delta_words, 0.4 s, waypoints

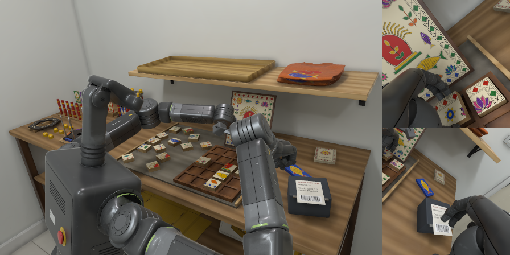R 181 441 665, 11 99 13, 65 -17 74, 54, tips 15 12 124, 24 81 126, 6 82 125, -10 40 66, -22 39 59. L 168 596 1088, 4 100 1, -59 4 -81, 43, tips 15 -17 124, 24 -75 126, 6 -75 126, -10 -43 56, -22 -41 51. Base. Camera 1450, -3 40 92, 100 9 0

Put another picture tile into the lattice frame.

R right 0 tipaway 0 close 1t500500500i500500500m500500500r500500500l501499500 L down 13 tipaway 0 close 15t500494500i500503500m500504499r500501500l501500500 B500500500
